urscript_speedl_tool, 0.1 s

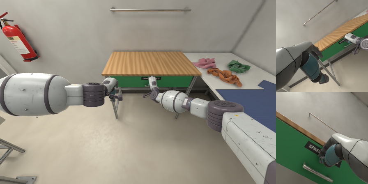R 125 584 821, -1 50 86, -2 -86 50, 0, tips 20 49 152, 30 63 154, 6 62 153. L -151 429 470, 0 93 37, -1 37 -93, 79, tips 21 -8 153, 30 -108 155, 5 -108 155. Base. Head 0 42. Camera 672, 0 67 74, 100 0 0

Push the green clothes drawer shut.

speedl(in_tool([0.001, 0.004, 0.002, 0.00, 0.00, 0.00]), a=5) # right
rq_move(255) # right
set_thumb([0.000, 0.000, 0.000]) # right
set_index([0.000, 0.000, 0.000]) # right
set_middle([0.000, 0.000, 0.000]) # right
speedl(in_tool([0.000, 0.000, 0.000, 0.00, 0.00, 0.00]), a=5) # left
rq_move(85) # left
set_thumb([0.000, 0.000, 0.000]) # left
set_index([0.000, 0.000, 0.000]) # left
set_middle([0.000, 0.000, 0.000]) # left
set_base([0.000, 0.000, 0.00])
set_head([0.00, 0.00])
